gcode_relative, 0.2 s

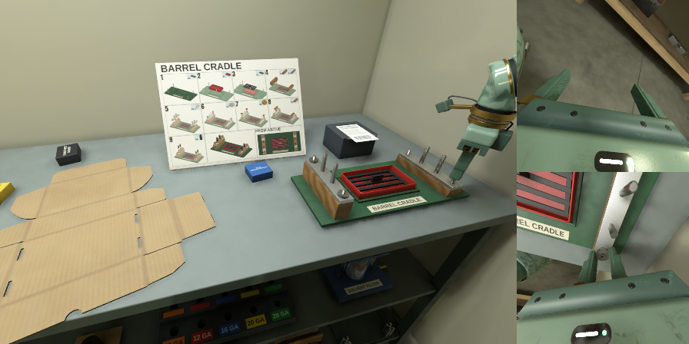R 550 -586 925, 0 0 -100, 52 -86 0, 22. L -113 357 383, -86 -8 -51, -27 91 31, 110. Base. Head -14 34. Camera 224 -22 1234, 80 -20 -56, -25 -97 0

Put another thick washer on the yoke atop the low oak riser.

T1 G91 G1 X-0.5 Y0.2 Z-5.3 A0.0 B0.0 C0.0 S0.3
